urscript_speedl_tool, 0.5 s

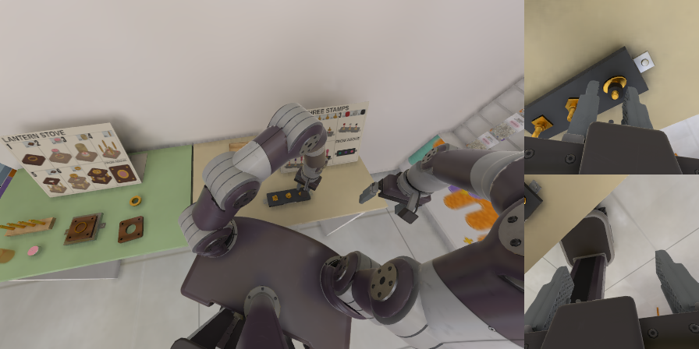R 360 506 190, 0 100 1, 94 1 -33, 94. L 185 721 342, 1 100 1, 85 0 -53, 29. Base. Camera 782, 0 87 50, 100 0 0

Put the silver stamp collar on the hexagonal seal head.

speedl(in_tool([0.000, 0.000, 0.000, 0.00, 0.00, 0.00]), a=5) # right
rq_move(0) # right
speedl(in_tool([0.035, -0.222, -0.023, 0.00, 0.01, -0.28]), a=5) # left
rq_move(176) # left
set_base([0.000, 0.000, 0.000])
